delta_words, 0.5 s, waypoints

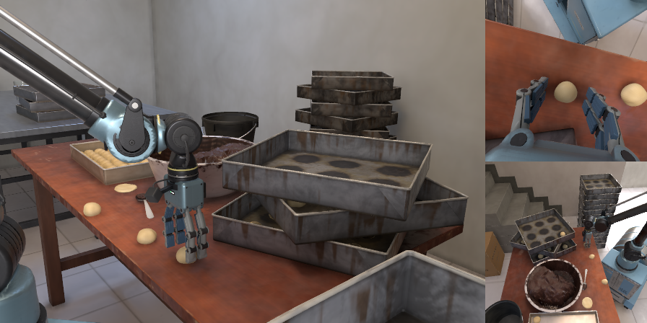R -124 443 885, 0 100 0, -61 0 79, 78. Camera 478, 0 27 96, 100 0 0

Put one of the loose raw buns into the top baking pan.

R down 13
